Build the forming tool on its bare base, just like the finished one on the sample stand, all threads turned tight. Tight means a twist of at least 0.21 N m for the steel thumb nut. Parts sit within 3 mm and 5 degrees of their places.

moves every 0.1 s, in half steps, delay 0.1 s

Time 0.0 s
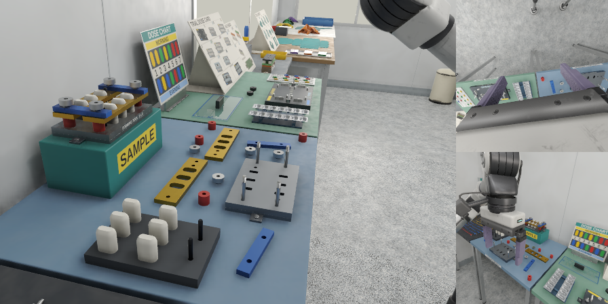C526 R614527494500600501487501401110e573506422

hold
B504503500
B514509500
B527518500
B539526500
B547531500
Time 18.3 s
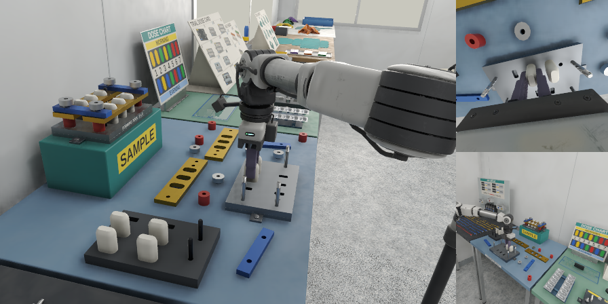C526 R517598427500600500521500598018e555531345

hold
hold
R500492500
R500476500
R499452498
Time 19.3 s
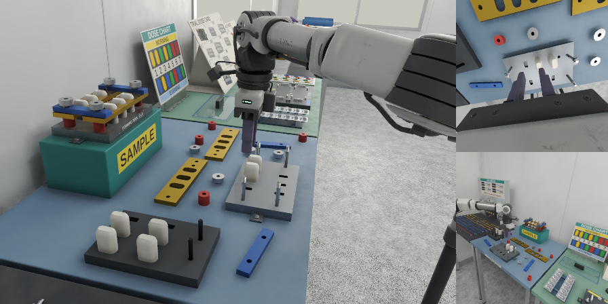C526 R513579422499600501521499598028e559524344

R437500417
R436508413
R436508412
R436506412
R436506413
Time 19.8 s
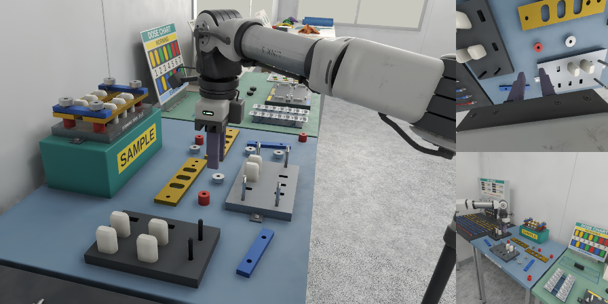C526 R497579400499600501521499598028e564527338

R437508415
R437508415
R438506419
R448514431
R463528451
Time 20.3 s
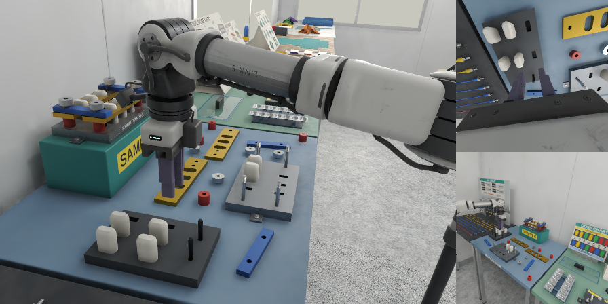C526 R480580378499600501521499598028e563531338

R479534473
R491530490
R497518499
R501508502
hold
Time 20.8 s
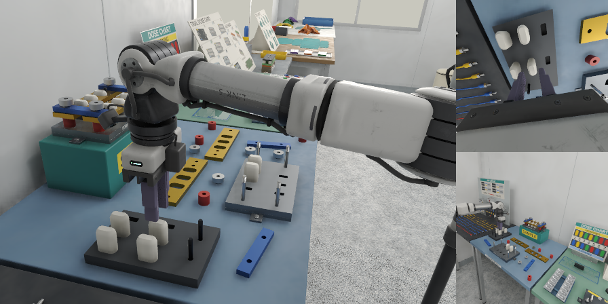C526 R476587373498600501521500598028e561535338

hold
hold
R502512499
R502526499
R501540497
R500544500
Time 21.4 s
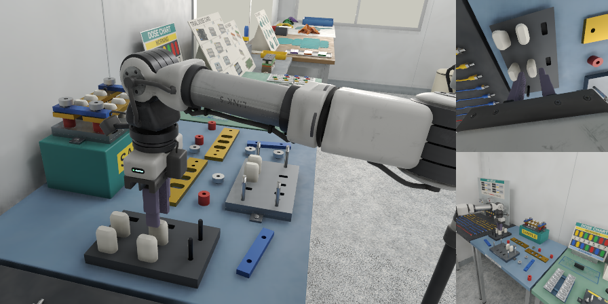C526 R477591372498600500521500598028e561536338

R500536500
R501524502500502500472e496518499
R500514500e497514499
R500506500500500500500
hold
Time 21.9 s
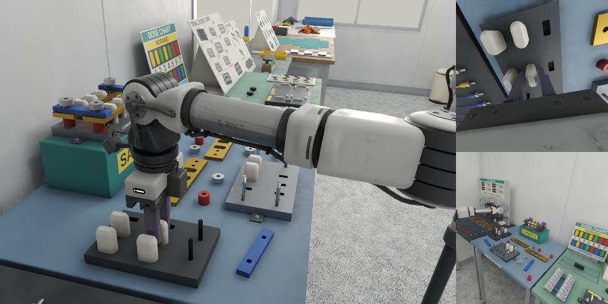C526 R477598372498600501522500598028e561541337

R500500500
hold
hold
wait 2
R500484500
R501464502
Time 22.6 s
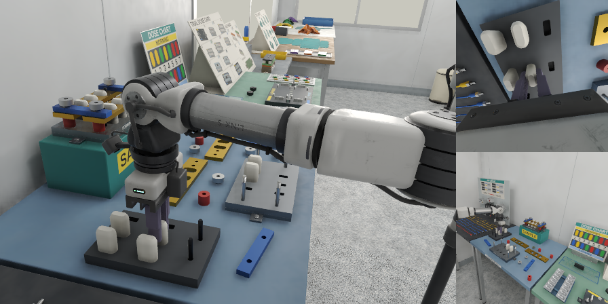C526 R477598372498600500522500598018e561541337

R511436513
R524422530
R546436552
R563462572
R571482584
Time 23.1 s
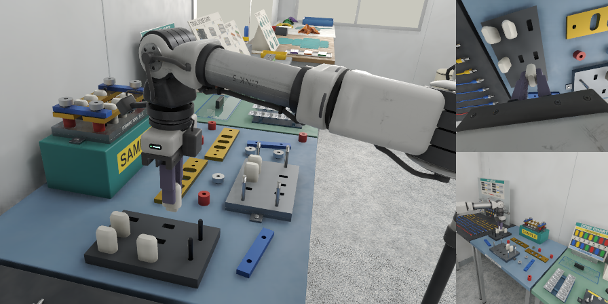C526 R484583381498600500522500598018e563533337

R573488588
R573492590
R573494590
R573494588
R571498582
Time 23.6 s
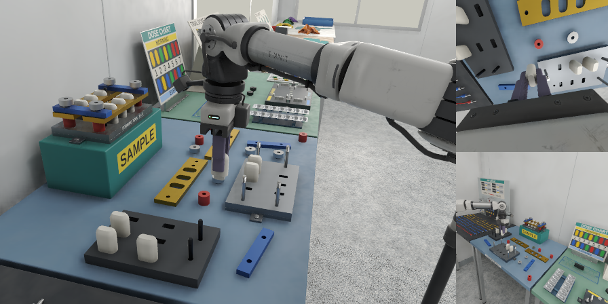C526 R503580403498600500522500598018e566528337

R558514569
R544532553
R528548533
R514554518e487526500
R504546507e491528497
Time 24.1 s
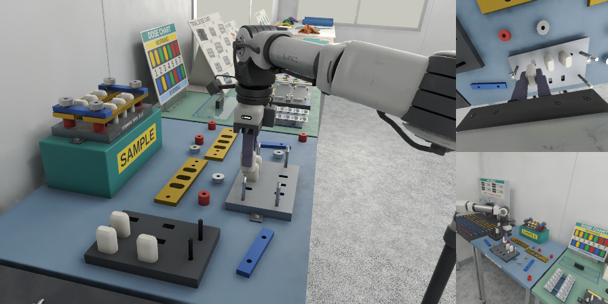C526 R515587418499600500522500598018e563527340

R501530502
R500514500
R500504500
hold
R500500500
hold
R502506499500498500500
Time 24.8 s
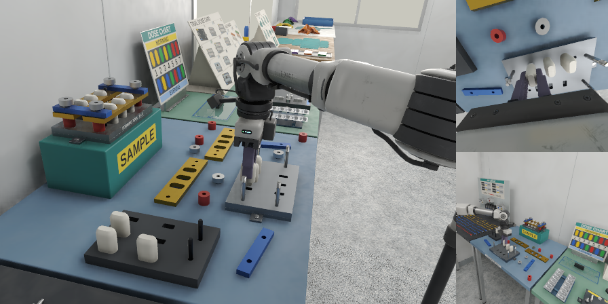C526 R515593418499600501522500598018e561531339

R502512499
R500516500
R500516500
R500518500
R500516500
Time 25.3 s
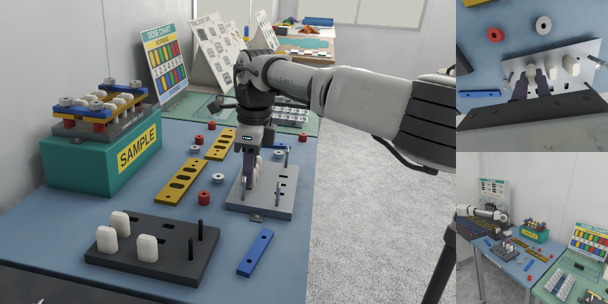C526 R515596418499600501521500598018e561532339

R500510500
hold
hold
R500502500500500500510
hold
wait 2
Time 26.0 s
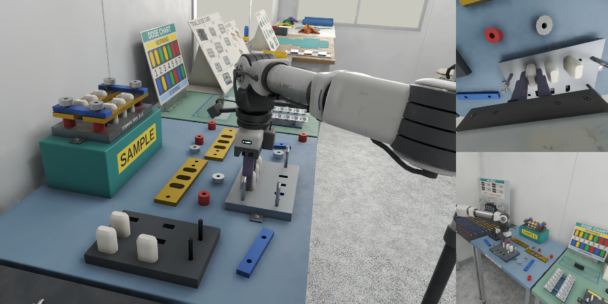C526 R515598418499600501521500598020e561533339

hold
hold
R500490500
R500476500
R499448498
R496418495
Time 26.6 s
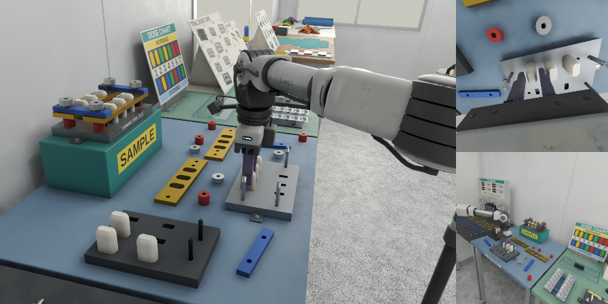C526 R515595418499600501521500598028e561532339

R486410482
R470422459
R452450436
R440478419
R435498410
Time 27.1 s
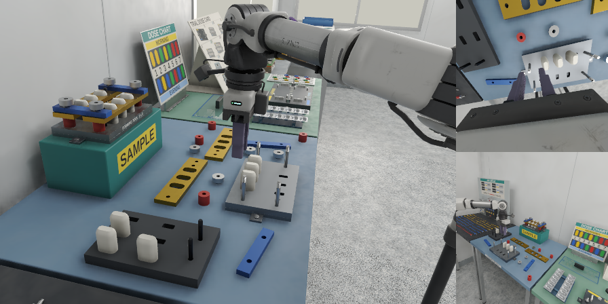C526 R508576408499600501521499598028e566525338

R432504408
R433504410
R432504408
R434504408
R433504410
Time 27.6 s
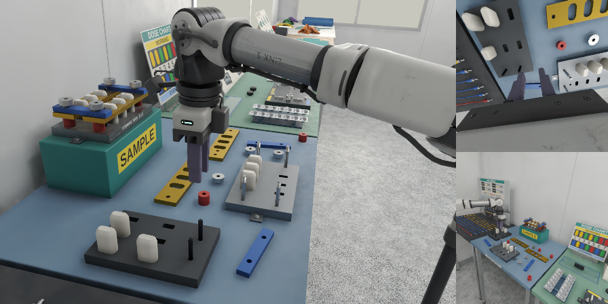C526 R490577384499600501521499598028e567529335

R436508413
R440510419
R452522436
R468540460
R483546480498502501500
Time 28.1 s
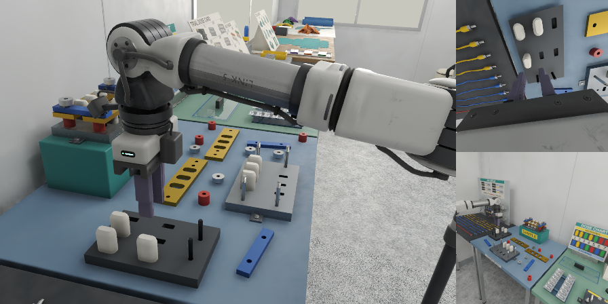C526 R476580364499600501521499598028e563532337

R494538494
R498520501
hold
R500502500
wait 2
R501512502
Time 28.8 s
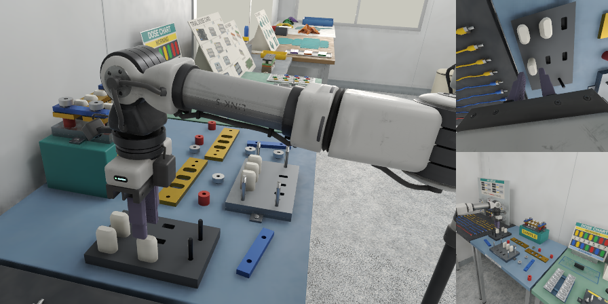C526 R474587362498600500522500598028e562536337

R501526502
R500540500
R500544500
R500538500
R500526500500500500472
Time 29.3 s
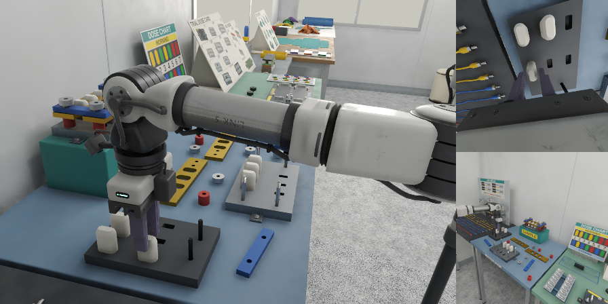C526 R474594362499600500521500598028e562540336

R500512500
R500504500
hold
hold
hold
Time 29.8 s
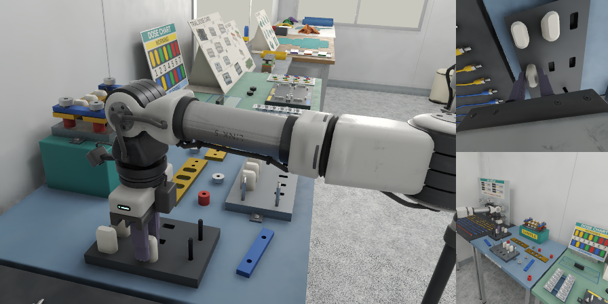C526 R474598362499600500521500598019e562541336

hold
hold
R500486500
R501466502
R507438508
R514422518e507468502
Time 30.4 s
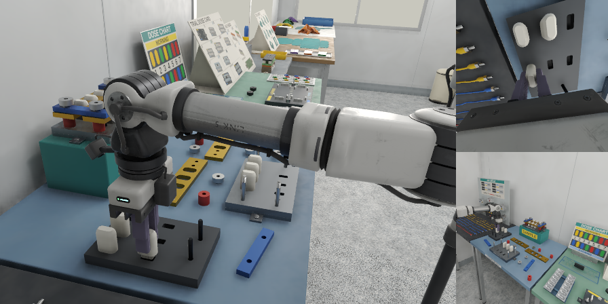C526 R474593362498600500521500598018e562540336

R536432539
R553454561
R566476573
R570488580
R573494582
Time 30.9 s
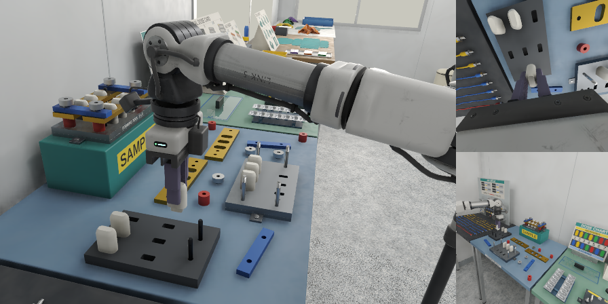C526 R486580376498600500522501598018e567532335

R571494582
R571494582
R571496582
R571496582
R571494582
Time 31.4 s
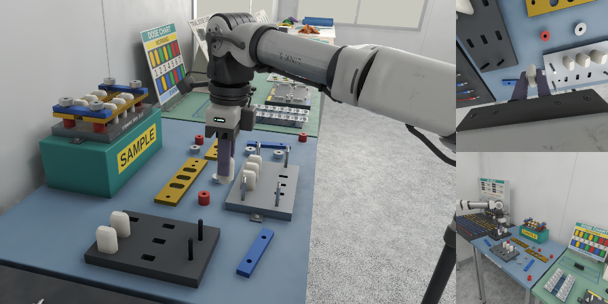C526 R505579398499600500522500598018e570528334

R571494582
R571494582
R571494582
R570496580
R566504573
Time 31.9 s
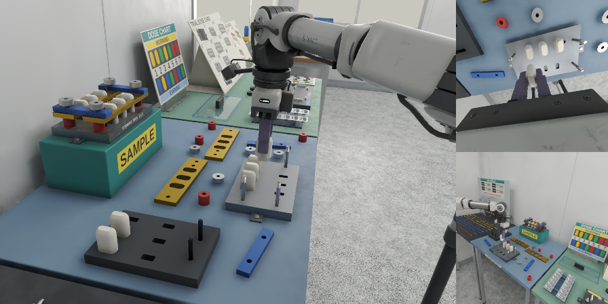C526 R524578419499600500521500598018e567523338

R558512568e461512528
R542530552e456540519
R528546533e466540511
R516554516e479530507
R506552506
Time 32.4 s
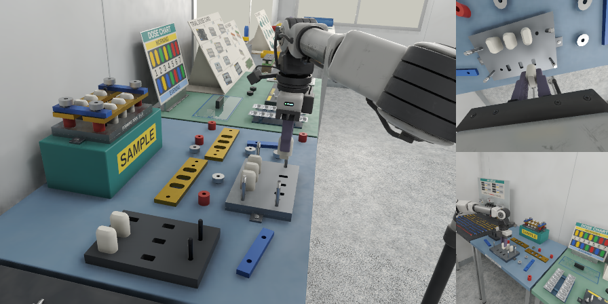C526 R535585433500600500521500598018e558526344

R501542502
R500528500
R500514500
hold
hold
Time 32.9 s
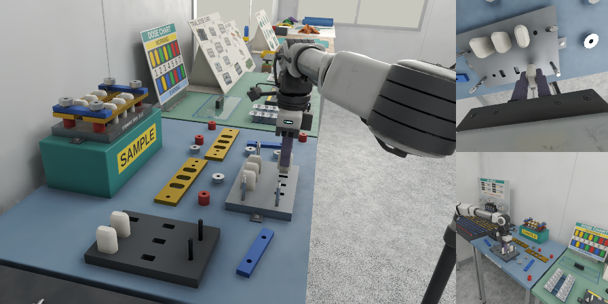C526 R536593433500600500521500598018e556530344

hold
R500504500
R500510500500498500500
R500516500
R500518500
R500518500
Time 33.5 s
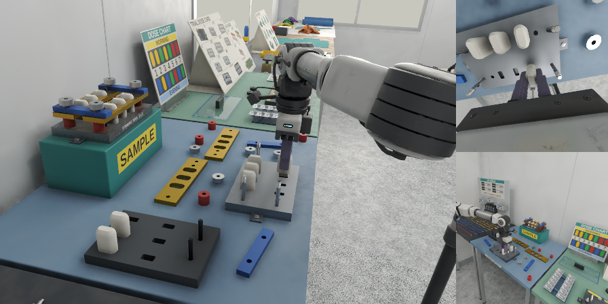C526 R536596433500600500521500598018e556531344

R500516500
R500510500
hold
hold
R500500500500500500510
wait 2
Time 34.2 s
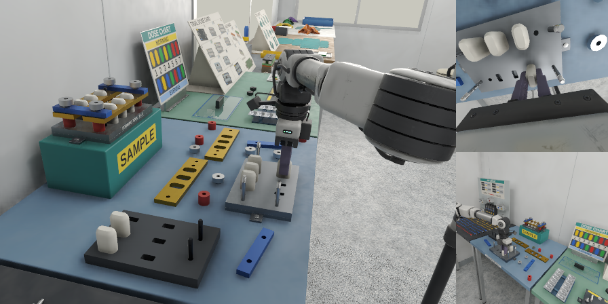C526 R536598433499600500521500598018e555532344

hold
R500492500
R500474500
R497446499
R497416497
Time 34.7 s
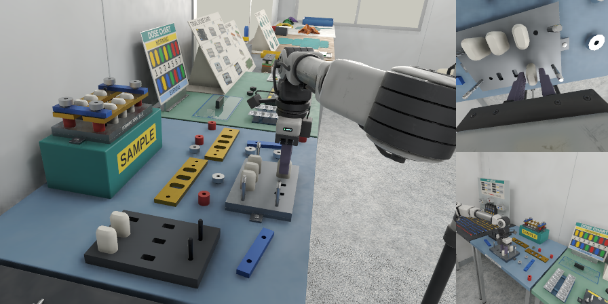C526 R536596433499600500521500598028e556531344

R482408485
R458420467
R433448450
R415478439
R409498433
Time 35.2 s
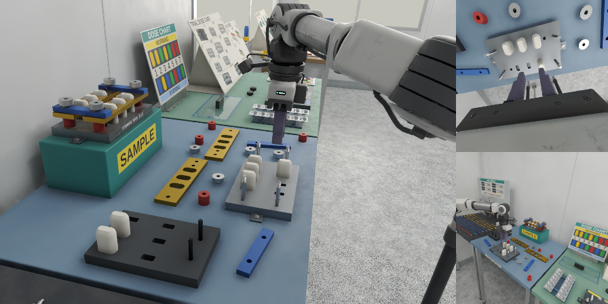C526 R528576427499600501521500598028e561525342

R406502432e504526486
R406502430
R406504430
R406504432
R406504432
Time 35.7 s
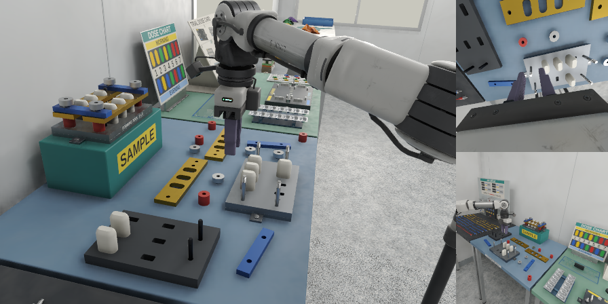C526 R504576409500600501521499598028e562530339

R406504432
R406504432
R404502432
R404504432
R408508435
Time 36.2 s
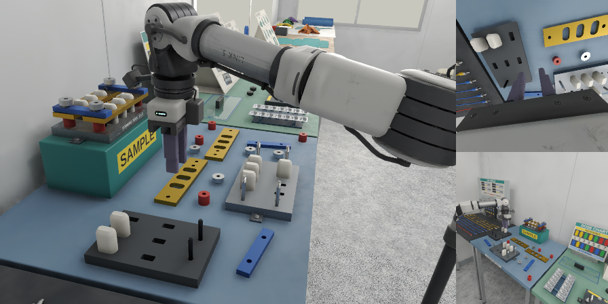C526 R479576391499600501521499598028e556533344

R416512441
R435524454
R457542472
R477548487
R490540495
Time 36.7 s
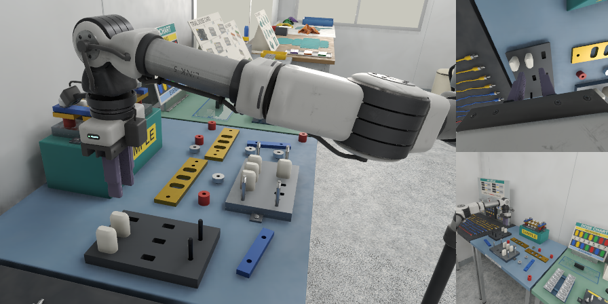C526 R461581377499600501521499598028e547536352

R498524501
R501510502
hold
hold
R500512500500502500500
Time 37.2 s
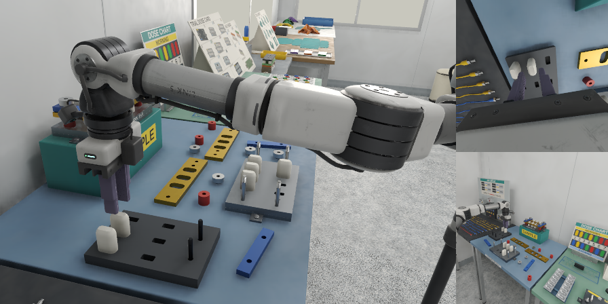C526 R459587376498600500521500598028e547539352

R500526500
R502540499
R502544499
R500538500
R500526500500500500472
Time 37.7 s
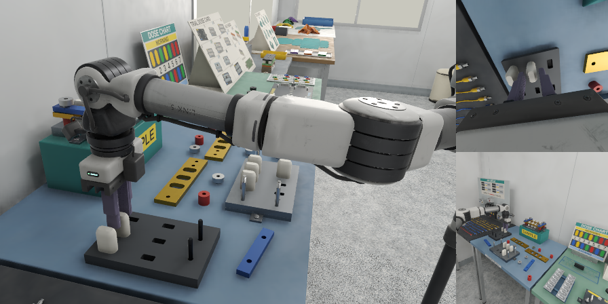C526 R460595376499600500522500598028e547543351

R500512500
R500504500
hold
hold
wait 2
R500486500
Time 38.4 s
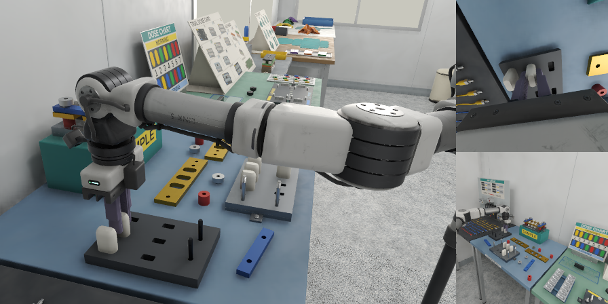C526 R460597376498600500522500598018e547544350

R502466499
R511436507
R526420515
R553432533
R576458547
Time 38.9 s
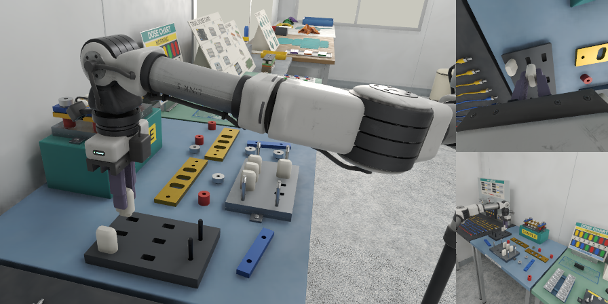C526 R463584379498600500521500598018e549538350

R590480557
R593490560e540496462
R593494560
R593494560
R596494562
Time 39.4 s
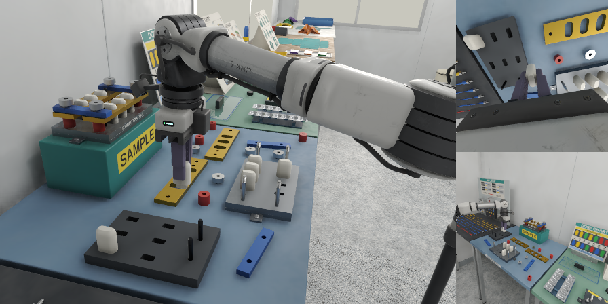C526 R487580393498600500522501598018e559534340

R596492562
R596492562
R596494562
R595494560
R593494560
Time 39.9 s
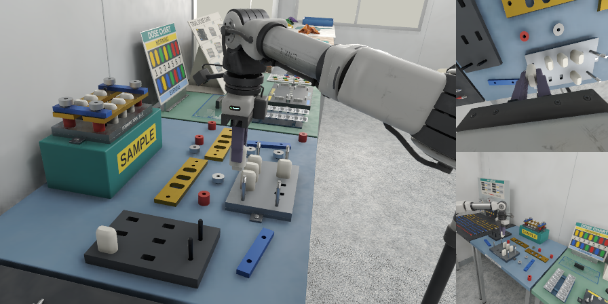C526 R512578409499600500522500598018e565531337

R591500559502498499500
R583510555
R564526540
R543542528
R522554516
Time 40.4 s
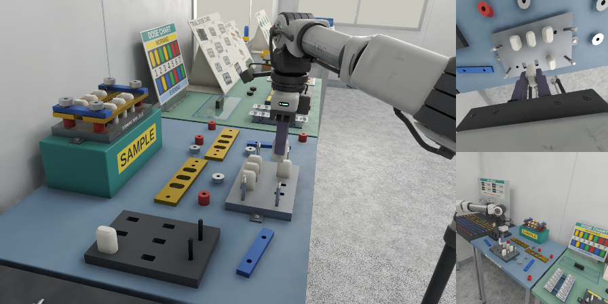C526 R532582422499600500521500598018e565527337

R509556508
R503544503
R503530501
R500514500
hold
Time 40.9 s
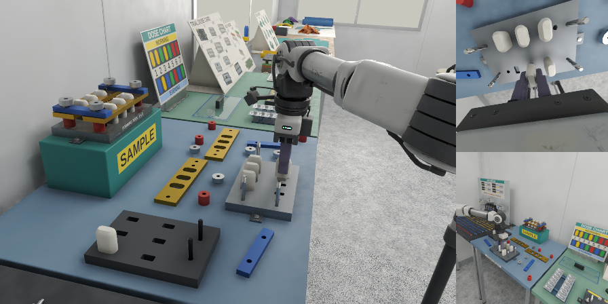C526 R534593424499600501521500598018e563532337

hold
hold
R500506500
R500512500e497510499
R500516500e496514499
R501516502
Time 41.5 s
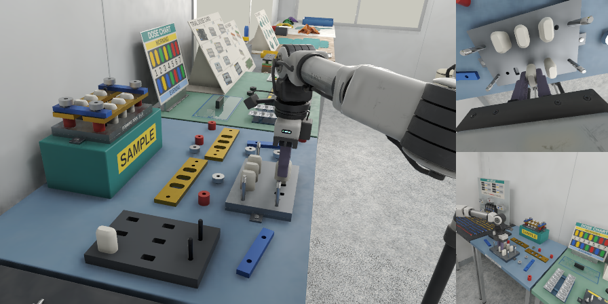C526 R534595424499600501521500598018e563533337

R503516501
R500516500
R500510500
R500504500
hold
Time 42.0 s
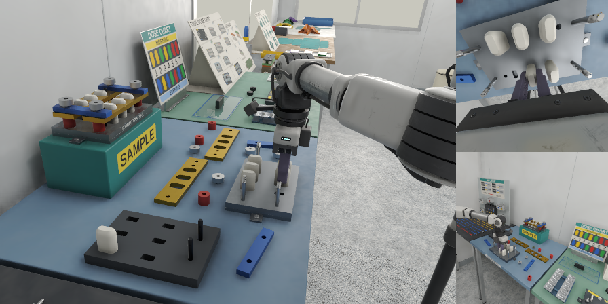C526 R534598424499600501521500598018e562535337

hold
R500502500500502500510
hold
R500502500500500500500
hold
R500492500
R500476500
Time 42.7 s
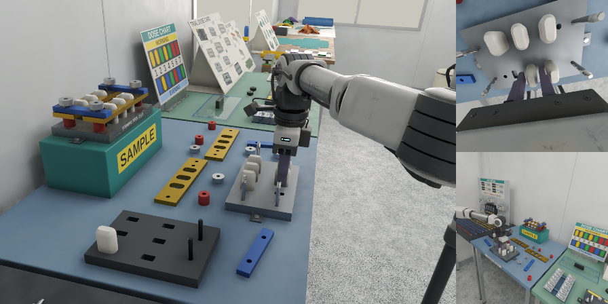C526 R534598424499600500521500598028e562535337

R499452498
R497424499
R486412490
R469418476
R447440458
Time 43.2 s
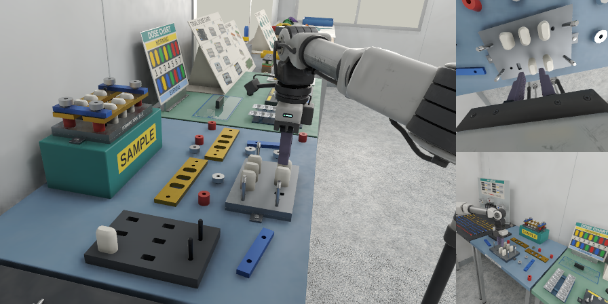C526 R533584423499600501521500598028e565528337

R428470446
R416492437
R414502435e498522494
R412502436
R412502436
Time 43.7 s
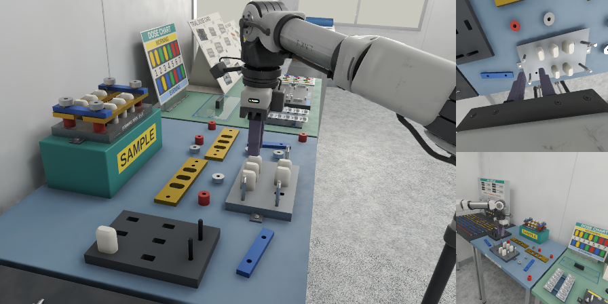C526 R515576409499600501521499598028e567529335

R414502435
R414502435
R414504435
R412504436
R412504436
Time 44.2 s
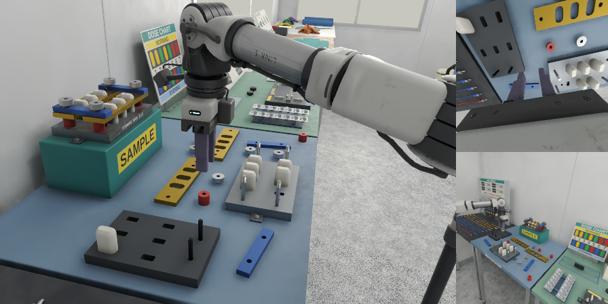C526 R492576392499600501521499598028e563532337

R412502436
R412502436
R412502436
R418508441
R429516449
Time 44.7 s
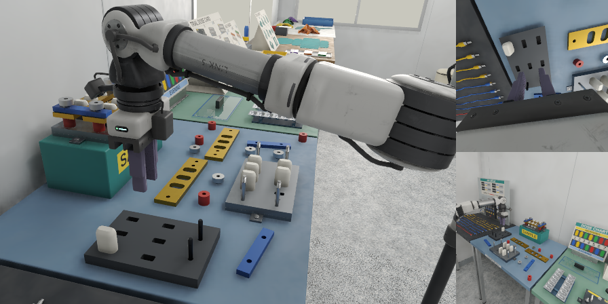C526 R469576375499600501521499598028e554534345

R446530463
R467544477
R484546490
R493536498
R498522501
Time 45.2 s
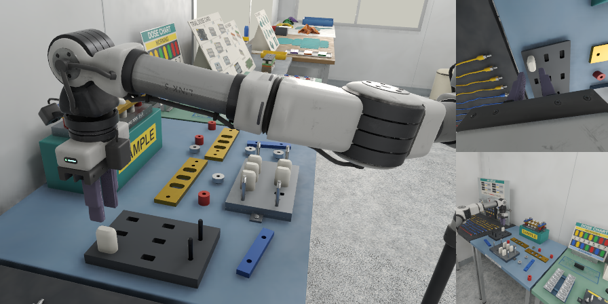C526 R457584366498600501521500598028e547539352

hold
hold
hold
hold
R500512500
R500526500
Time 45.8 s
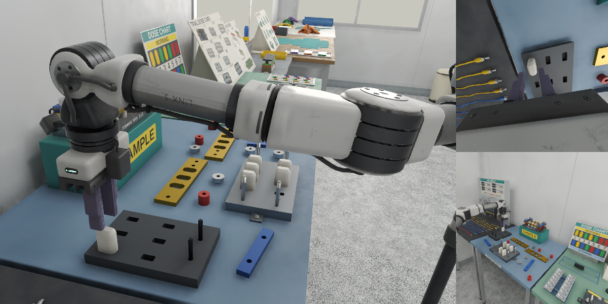C526 R457587366498600500521500598028e547540351

R500540500
R500544500
R500538500
R501524502500500500472
R501512502
